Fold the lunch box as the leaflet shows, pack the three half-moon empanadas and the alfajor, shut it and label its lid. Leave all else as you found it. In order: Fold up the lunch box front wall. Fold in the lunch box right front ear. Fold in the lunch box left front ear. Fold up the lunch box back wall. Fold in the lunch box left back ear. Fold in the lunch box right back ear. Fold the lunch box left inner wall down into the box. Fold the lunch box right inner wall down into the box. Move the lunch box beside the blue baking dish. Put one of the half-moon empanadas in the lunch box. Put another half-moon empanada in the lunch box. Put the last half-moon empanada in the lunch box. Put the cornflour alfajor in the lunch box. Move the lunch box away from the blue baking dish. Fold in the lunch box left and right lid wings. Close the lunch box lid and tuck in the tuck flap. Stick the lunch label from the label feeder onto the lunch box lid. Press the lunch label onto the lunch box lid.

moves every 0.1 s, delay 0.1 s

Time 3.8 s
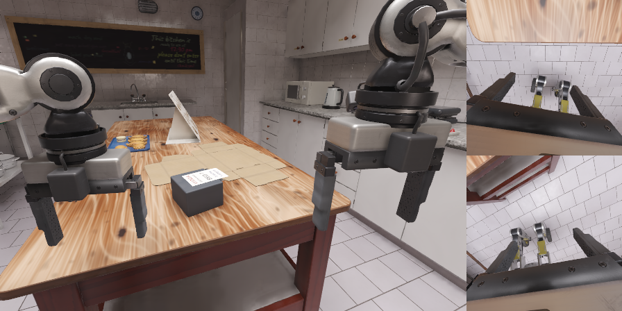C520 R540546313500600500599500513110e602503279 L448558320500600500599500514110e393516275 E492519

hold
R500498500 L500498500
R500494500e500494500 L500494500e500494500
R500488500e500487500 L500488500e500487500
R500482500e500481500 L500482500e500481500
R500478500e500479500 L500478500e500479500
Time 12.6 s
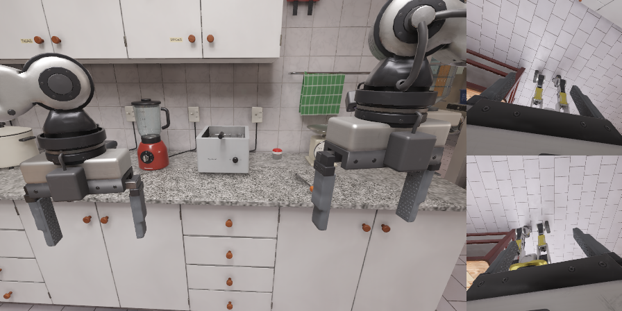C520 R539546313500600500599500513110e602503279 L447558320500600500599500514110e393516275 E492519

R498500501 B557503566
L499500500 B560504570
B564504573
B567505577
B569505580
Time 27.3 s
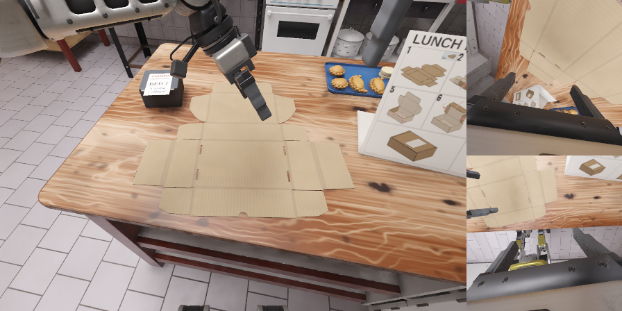C552 R550535309500600500600500500110e608492268 L508576341547587486479526594110e422527307 E500552

L478519513510513519500e514504503
L479514512509511517500e512505503
L482510511507509516500e510504501
L484507510506508514500e511501502
L486506508505506512500e509502502
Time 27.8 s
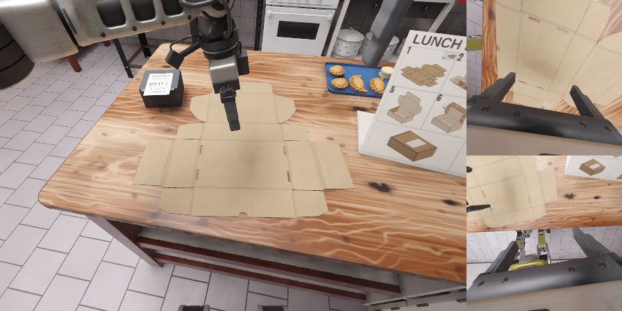C552 R550535309500600500600500500110e608492268 L497584348514599495495506600110e429529309 E500552

L489504506504505509500e505503501
L492503505502504507500e505501500
L495501504502502505500e503501500
L497500502
hold
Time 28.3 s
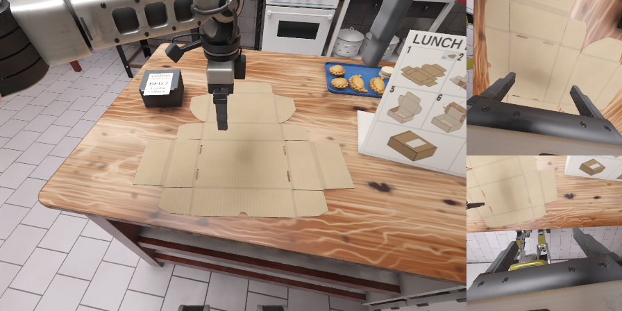C552 R550535309500600500600500500110e608493268 L492586350500600500502500600110e433531309 E500552

hold
hold
hold
R491515497500511500460 L501519499499500500460
R482529494500522500460 L501537499499500500460
R478536493500527500460 L500534500500501500461
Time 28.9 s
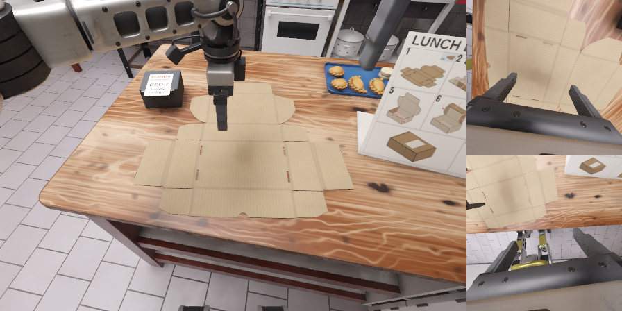C552 R549538309500600500600500494102e607493268 L492589351500600500502500600089e433532310 E500552

R479535493500527500460e489496509 L500517501
R479535492500527500460e487494510 L500506500500500500500
R479535493500527501467e485494513
R479535493500527501500e483494515 L500500500
R479535493500526500500
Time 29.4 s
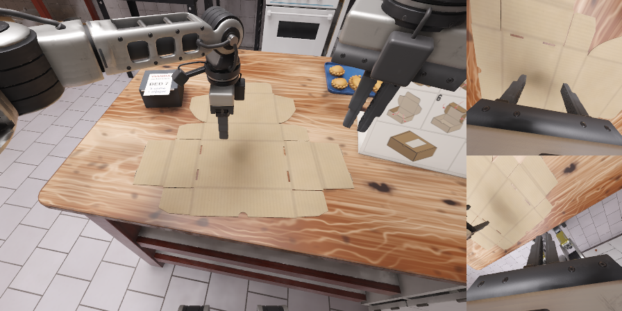C552 R537557305500600500585500447000e601490274 L492598350500600499503501600070e434537309 E500552

R478535492500526500500
R478535493500527500500
R479535493501527501500
R479535493501527501500e467496519
R479535493500527501500e462497519
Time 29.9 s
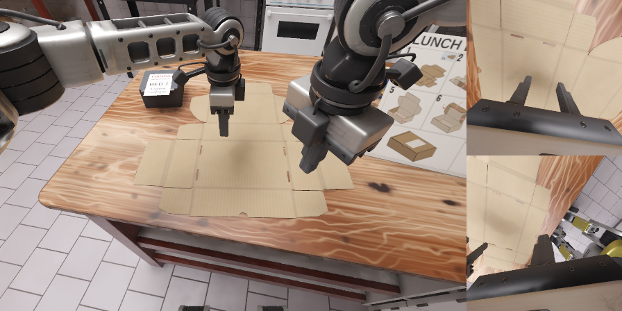C552 R526576301501600500549499413000e587488285 L492599350500600499503501600050e434537309 E500552

R479535493500527500500e459501519
R479535493500527500500
R480533493500525500500
R487524495500516501500
R496514498501506501500e492508508
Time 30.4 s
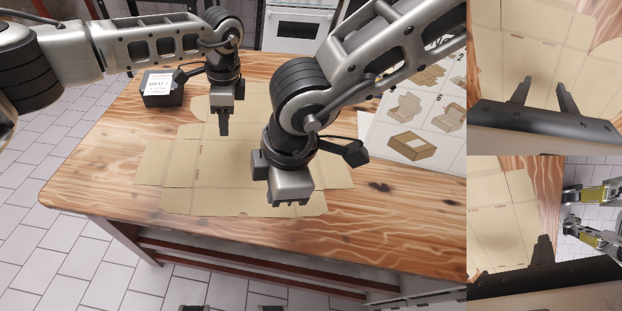C552 R514595297501600499503499400000e565489295 L492598350500600499503501600050e434537309 E500552

R500506500
hold
hold
hold
hold
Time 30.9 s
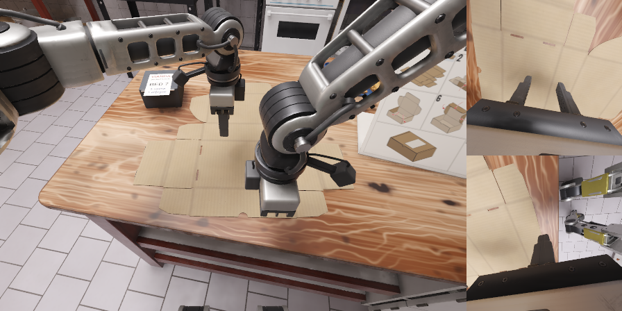C552 R513599297500600500498500400000e563491297 L492599350500600499503501600050e434537309 E500552

R498520501e499523513 L503513499500500492500
R494541500e499547525 L507526499500500484500
R492550500e501561527 L508532500499499481500
R493546500e503559520 L509530499500499481500
R497531500e503542510 L508529498500500481500
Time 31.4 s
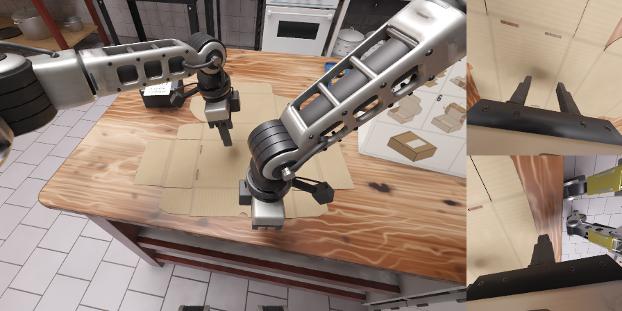C552 R511615297500600500498500400000e563508305 L495609350521598499502501600050e428544307 E500552

R499515500e506522504 L507528498500500482500
R499507501e506513502 L503523499500500489500
R500506501e504512501 L499516500500500496500
Re502508500 L497513500
R500504502 L496514500
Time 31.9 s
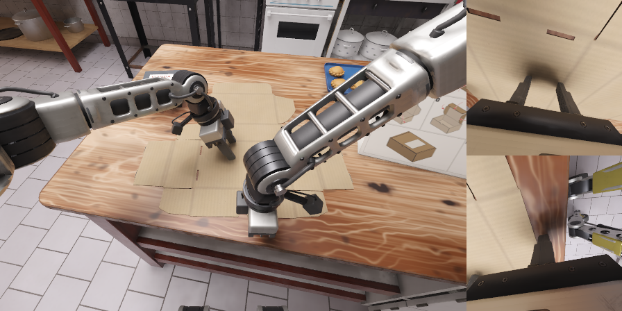C552 R510622297500600500498500400000e565522309 L497620350541591499502500600050e422556303 E500552

R501504508 L496515500
R501504515
R501504517
hold
hold
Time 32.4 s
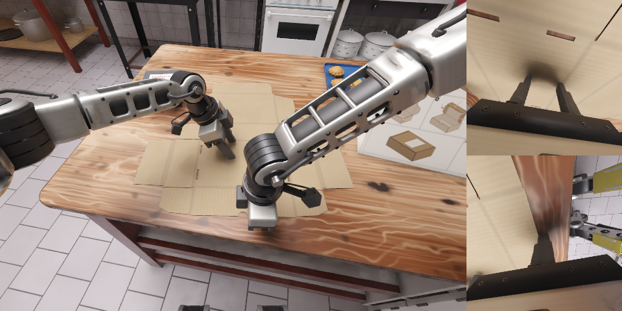C552 R510622300500600499498499400000e566522309 L497620351543590499502500600050e421557304 E500552

R501503510
R501500510
R500496510
R500490509
R499486509
R499484510
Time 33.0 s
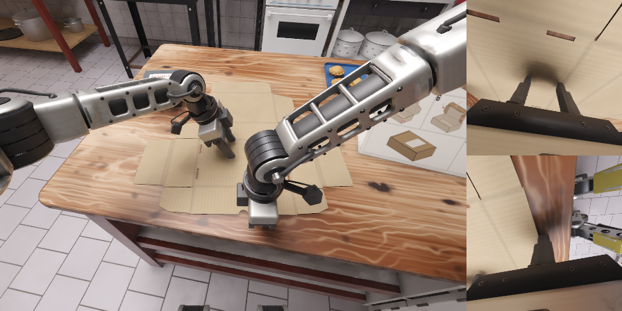C552 R511620300500600499498499400000e567521309 L497620351543590500502499600050e421556303 E500552

R499483511
R499482512502500501500
R499482514502500503500 L497515497
R499483516502500505500
R499485517501500505500
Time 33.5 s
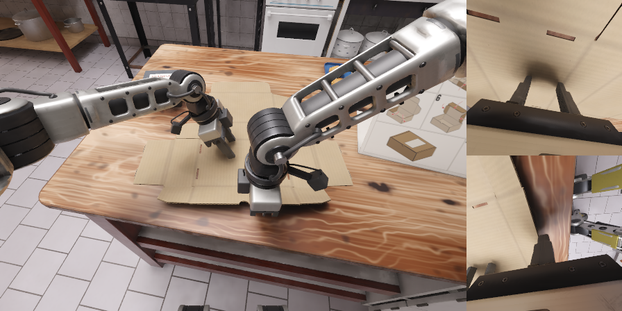C552 R511612303499600499498499400000e571516307 L497620351543590500502500600050e421556303 E500552

R500489519501500505500
R500492522502500506500
R500496525502501506500
R500501528501501505500e508502498
R501506527501501505500
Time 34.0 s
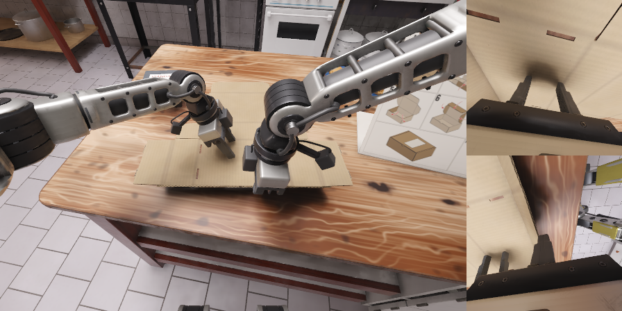C552 R511606311489599500498499400000e579515305 L497620351543590500502499600050e421556304 E500552

R501508523501500505500
R501507521501500505500
R500506520501500505500
R500508519501500505500
R501510517500500504500
